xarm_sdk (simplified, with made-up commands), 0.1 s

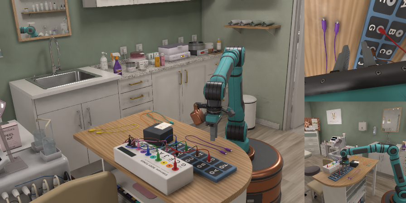R 751 286 107, 1 0 -100, 95 33 1, 28. Base. Camera 1858 1048 740, -65 -69 -32, -71 70 -6
arm.set_servo_cartesian([750.5, 286.1, 107.3, 179.3, 0.2, 109.0])
arm.set_gripper_position(213)
base.move(0.0, 0.0, 0.0)

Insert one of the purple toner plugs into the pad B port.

arm.set_servo_cartesian([682.2, 285.0, 96.3, 180.2, -13.7, 92.3])
base.move(-0.1, 0.1, 0.0)
